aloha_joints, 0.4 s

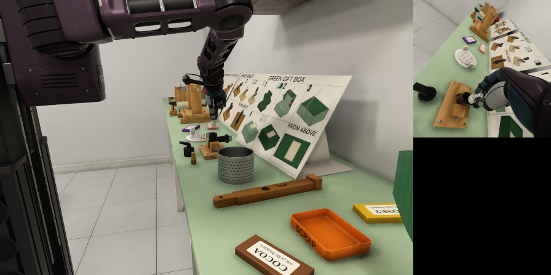R joints 99 11 -115 100 69 -34 41, 454 134 137, 0 0 -100, 46 89 0, 5, tips 12 30 104, 20 46 105, 5 48 106, -8 35 49, -18 34 45. Torso joints 676. Base. Camera 170 -701 296, 28 92 -26, 95 -30 -4
[1.719, 0.187, -2.004, 1.747, 1.202, -0.597, 0.720, 0.06, 0.012, 0.030, 0.104, 0.020, 0.046, 0.105, 0.005, 0.048, 0.106, -0.008, 0.035, 0.049, -0.018, 0.034, 0.045, 0.676, 0.000, 0.000, 0.000]

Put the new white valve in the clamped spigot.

[1.691, 0.157, -2.002, 1.706, 1.200, -0.582, 0.700, 0.00, 0.012, 0.035, 0.102, 0.019, 0.044, 0.104, 0.005, 0.046, 0.105, -0.008, 0.035, 0.050, -0.018, 0.033, 0.045, 0.676, 0.000, 0.000, 0.000]
